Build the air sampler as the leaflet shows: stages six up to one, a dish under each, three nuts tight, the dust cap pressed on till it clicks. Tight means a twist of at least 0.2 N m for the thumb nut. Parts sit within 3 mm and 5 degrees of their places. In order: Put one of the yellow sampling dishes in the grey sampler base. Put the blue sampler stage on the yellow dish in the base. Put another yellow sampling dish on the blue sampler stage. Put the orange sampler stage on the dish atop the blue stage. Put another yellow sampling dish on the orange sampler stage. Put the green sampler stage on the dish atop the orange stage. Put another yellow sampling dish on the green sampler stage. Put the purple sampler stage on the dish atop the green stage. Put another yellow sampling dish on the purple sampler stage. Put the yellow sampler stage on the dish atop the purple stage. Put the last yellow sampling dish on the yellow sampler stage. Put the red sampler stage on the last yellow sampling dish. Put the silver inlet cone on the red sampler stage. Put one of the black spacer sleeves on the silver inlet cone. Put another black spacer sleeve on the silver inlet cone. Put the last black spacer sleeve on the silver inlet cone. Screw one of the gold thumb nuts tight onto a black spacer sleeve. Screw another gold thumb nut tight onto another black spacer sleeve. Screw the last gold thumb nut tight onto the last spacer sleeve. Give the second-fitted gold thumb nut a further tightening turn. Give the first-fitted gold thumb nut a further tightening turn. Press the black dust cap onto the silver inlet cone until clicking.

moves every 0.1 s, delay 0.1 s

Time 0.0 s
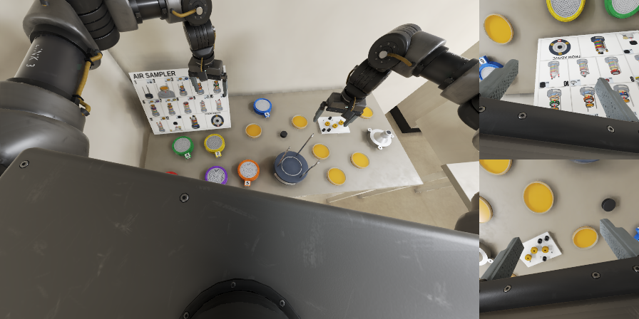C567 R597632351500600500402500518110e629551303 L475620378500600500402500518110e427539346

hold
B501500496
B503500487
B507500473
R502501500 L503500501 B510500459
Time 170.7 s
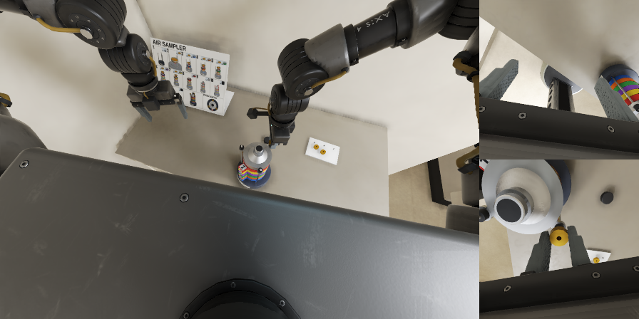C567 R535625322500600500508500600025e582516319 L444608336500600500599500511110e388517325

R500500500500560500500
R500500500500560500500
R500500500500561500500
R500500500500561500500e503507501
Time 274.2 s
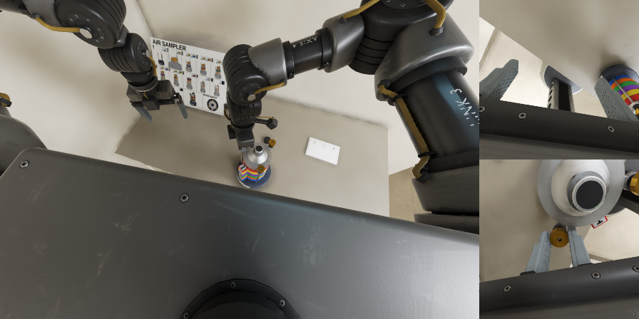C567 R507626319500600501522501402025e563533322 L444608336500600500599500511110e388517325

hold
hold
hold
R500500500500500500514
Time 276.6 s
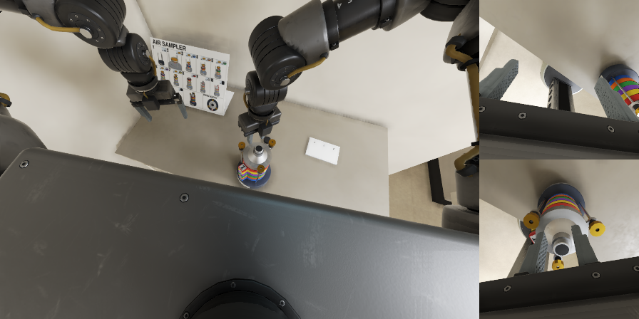C567 R519615320499600500586501551036e570511317 L444608336500600500599500511110e388517325

R516500502500458500500
R516500502500457500500
R516500502500458500500
R516500501500458500500e508492496
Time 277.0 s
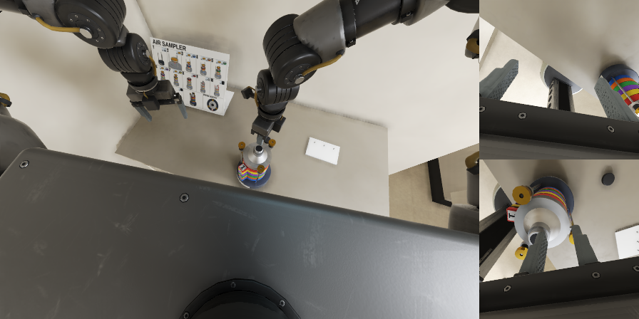C567 R525615321499600500544501590036e575508316 L444608336500600500599500511110e388517325

R516500501500458499500e506491496
R516500501500457499500e506492496
R514503501500457500500e507496497
R513507502500457500500e505499499
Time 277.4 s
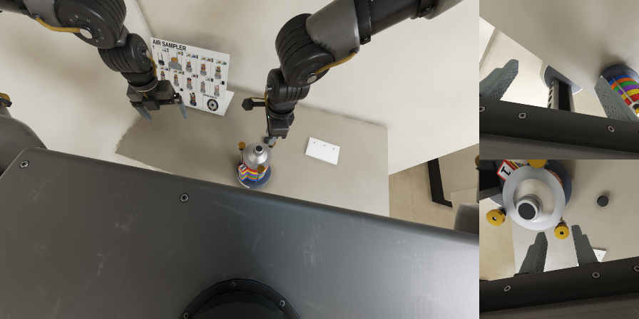C567 R532615322500600500488500599036e578505315 L444608336500600500599500511110e388517325

R508511501500458500500e500502501
R505514501500458500500e496505503
R501515500500458500500
R500515500500458500500
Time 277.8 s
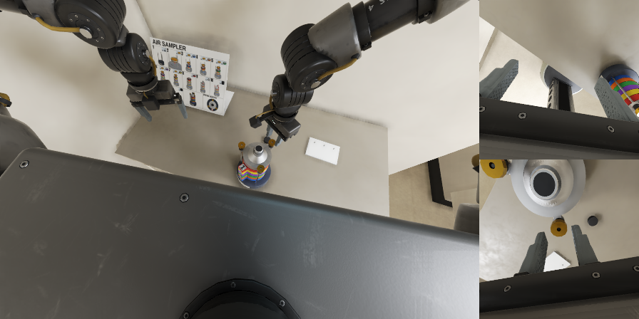C567 R535620322500600500436500577036e578506315 L444608336500600500599500511110e388517325

R500516500500457500500
R501514500500461500500
R501509500500474500500
R500504499500489500500
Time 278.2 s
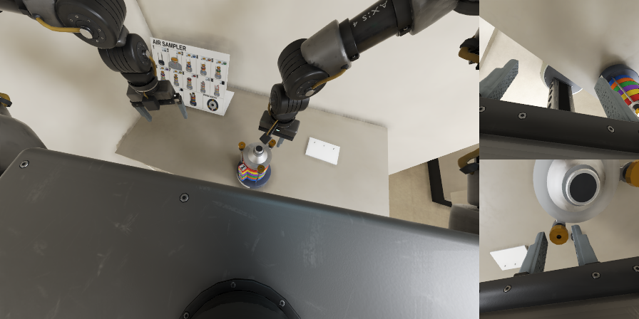C567 R535625322500600500405500532036e576509317 L444608336500600500599500511110e388517325

hold
hold
hold
R500500500500500500464
hold
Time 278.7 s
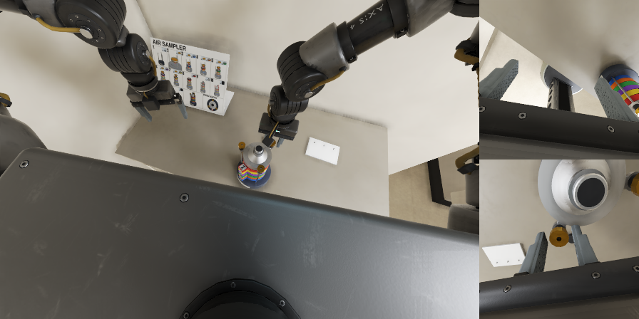C567 R535626322500600500404501528036e575510317 L444608336500600500599500511110e388517325

hold
hold
hold
hold
R500499500500512500500
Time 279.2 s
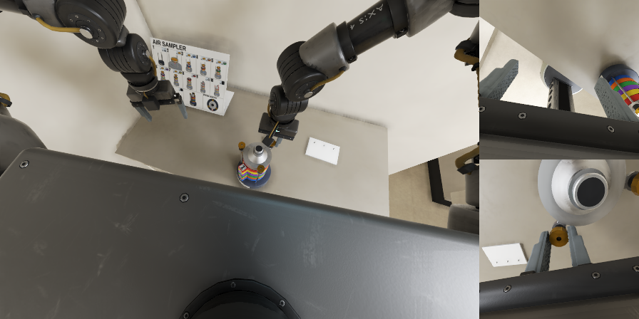C567 R535626322500600500404500528025e575510317 L444608336500600500599500511110e388517325

R500499500500533500500e509508502
R500499500500551500500e515515504
R500499500500558500500
R500499500500559500500
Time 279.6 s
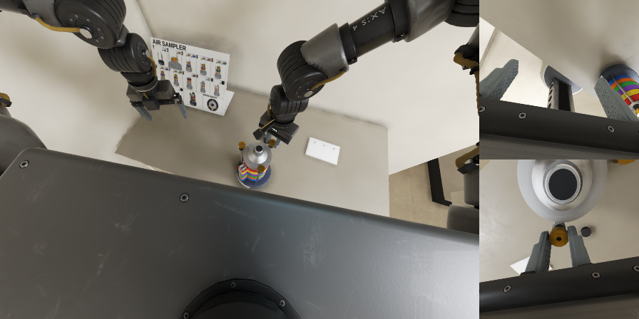C567 R535626322500600499427501568025e578512318 L444608336500600500599500511110e388517325

R500500499500559500500
R500500499500559500500e508507501
R500500500500559500500
R500500500500559500500
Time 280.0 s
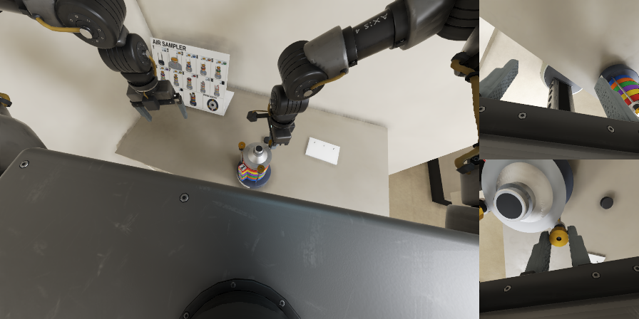C567 R535626322500600499499501600025e582517319 L444608336500600500599500511110e388517325

R500500500500559500500
R500500500500559500500e505507501
R500500500500560500500
R500500500500560500500
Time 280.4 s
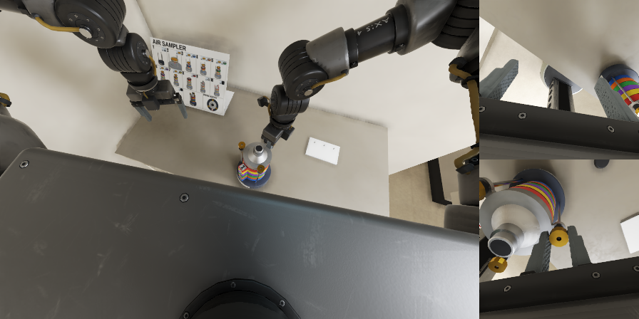C567 R535626322499600499571501571025e584520319 L444608336500600500599500511110e388517325

R500500500500560500500
R500500500500559500500e503507501
R500500500500559500500
R500500500500551500500
